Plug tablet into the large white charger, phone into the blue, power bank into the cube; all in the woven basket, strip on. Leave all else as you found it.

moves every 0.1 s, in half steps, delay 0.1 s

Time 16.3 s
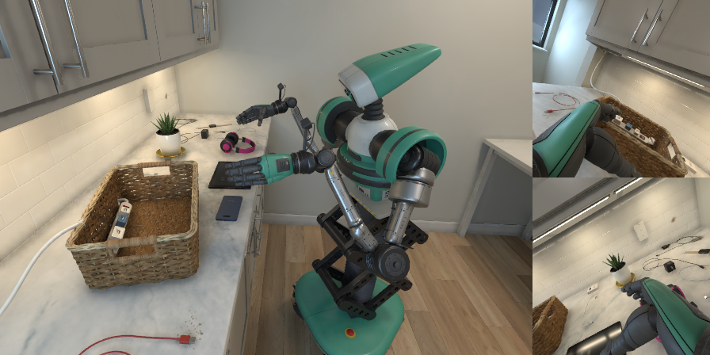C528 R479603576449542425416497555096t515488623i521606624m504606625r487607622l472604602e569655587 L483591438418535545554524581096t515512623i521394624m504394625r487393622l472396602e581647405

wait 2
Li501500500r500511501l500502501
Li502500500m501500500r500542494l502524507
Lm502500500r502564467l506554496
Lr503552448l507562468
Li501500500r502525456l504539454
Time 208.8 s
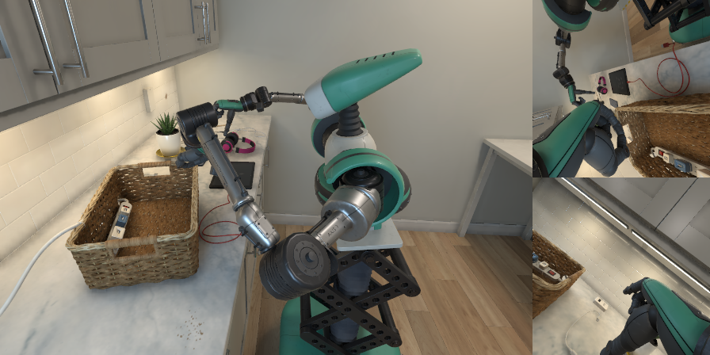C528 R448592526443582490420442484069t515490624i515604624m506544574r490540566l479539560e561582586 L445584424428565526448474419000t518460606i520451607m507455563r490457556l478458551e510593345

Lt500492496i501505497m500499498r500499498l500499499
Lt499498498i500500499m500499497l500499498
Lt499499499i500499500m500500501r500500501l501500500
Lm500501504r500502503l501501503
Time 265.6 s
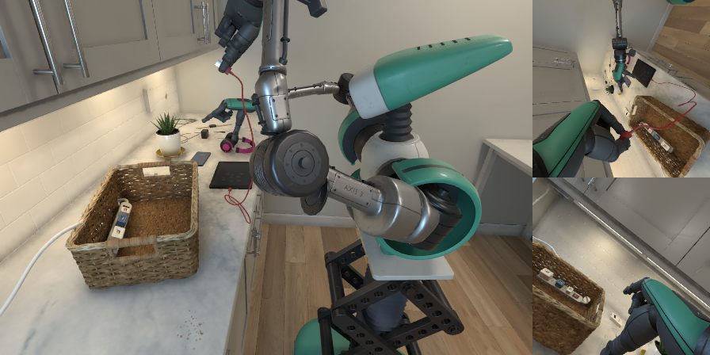C528 R456582484443582490420442485069t515490624i515604624m506544574r490540566l479539560e573559541 L473521404443581488497484401000t516462624i516446626m507455563r490457556l478458551e502548348

B537530500
B534527500
B532524500
Lt503479491i505525488 B528522500
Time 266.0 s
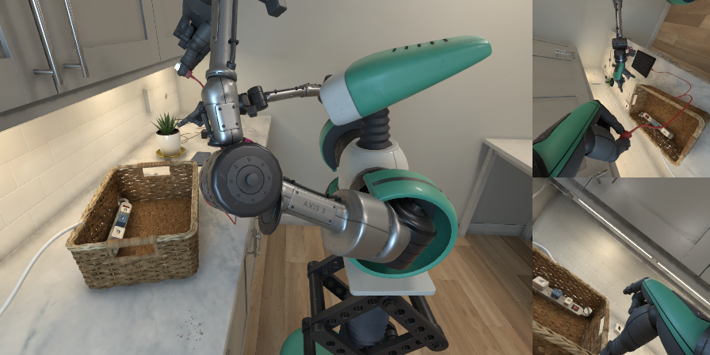C528 R440582474443582490420442485069t515490624i515604624m506544574r490540566l479539560e557559531 L457521394443581489497484401000t516462624i516446626m507455563r490457556l478458551e486548338

B523519500
B518515499
B514511500
B509507500
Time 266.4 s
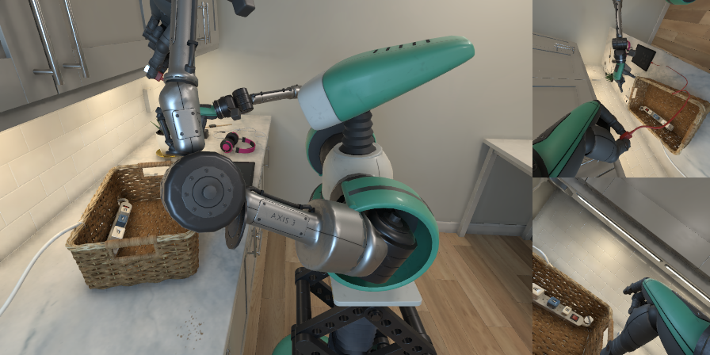C528 R431582467443582490420442485069t515490624i515604624m506544574r490540566l479539560e549559525 L448521388443581489497484401000t516463624i516447626m507455563r490457556l478458551e477548332

hold
hold
hold
hold
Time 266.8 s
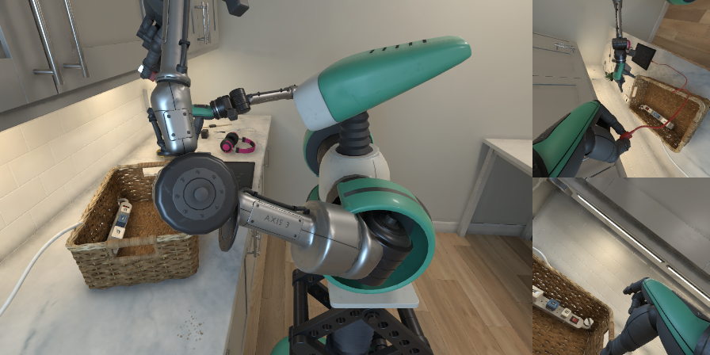C528 R431582468443582490420442485069t515490624i515604624m506544574r490540566l479539560e548559524 L447521388442581489497484401000t516463624i516447626m507455563r490457556l478458551e476548331

hold
hold
hold
hold
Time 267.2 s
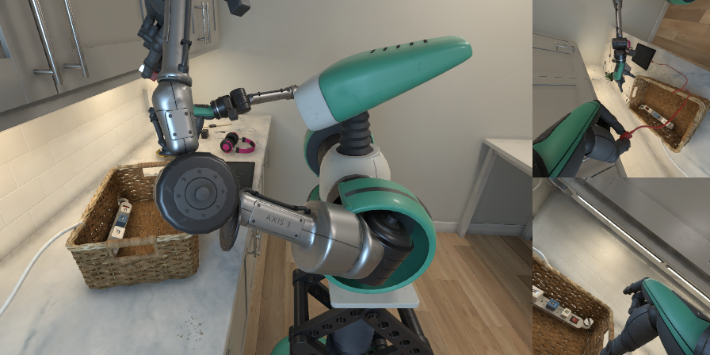C528 R430582467443582490420442485069t515490624i515604624m506544574r490540566l479539560e548559524 L447521387443581489497484401000t516463624i516447626m507455563r490457556l478458551e476548331

hold
hold
Re505476491
Re510444480
